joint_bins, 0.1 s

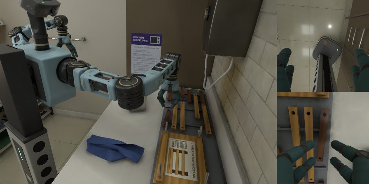R joints 87 97 -79 102 -88 98 69, 370 -509 108, 0 0 -100, -45 89 0, 29, tips 19 -23 131, 19 23 131, -19 22 131, -19 -22 131. L joints 128 75 -95 129 -62 107 -3, 323 260 222, 0 0 -100, 48 -88 0, 112, tips 19 66 131, 19 -66 131, -19 -66 131, -19 66 131. Torso joints 693. Base. Camera -357 -864 563, 72 53 -45, 61 -80 2

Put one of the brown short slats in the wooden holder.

127 112 130 117 125 129 132 64 128 128 128 128 128 128 128 128 128 128 128 128 128 128 128 128 128 128 128 255 128 128 128 128 128 128 128 128 128 128 128 128 128 128 128 128
